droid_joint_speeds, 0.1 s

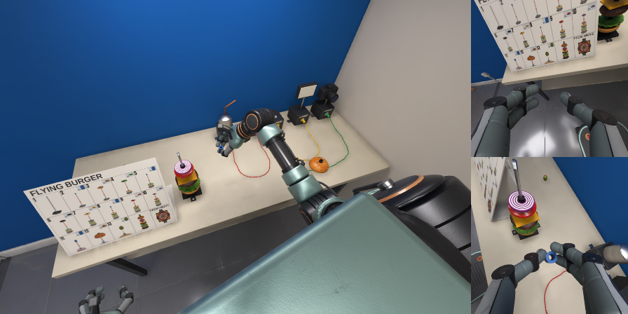R joints 14 18 98 40 -81 34, 588 -242 1107, 46 39 -80, 82 -53 22, 8, tips 0 -13 145, 12 9 146, -12 15 147. L joints -51 2 135 0 -37 69, 321 239 1046, 73 0 -69, -26 -93 -27, 32, tips 0 25 146, 12 -24 147, -12 -24 147. Torso joints 945. Base. Head -30 52. Camera 117 -38 1700, 53 -31 -79, -50 -87 0

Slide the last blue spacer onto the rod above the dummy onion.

[0.41, -0.44, -0.14, -0.11, -0.51, -0.46, 1.00, 0.000, 0.000, 0.000, 0.000, 0.000, 0.000, 0.000, 0.000, 0.000, 0.00, -0.01, 0.00, 0.00, 0.00, -0.01, 0.75, 0.000, 0.000, 0.000, 0.000, 0.000, 0.000, 0.000, 0.000, 0.000, 0.000, 0.000, 0.000, 0.00, 0.00, 0.00]
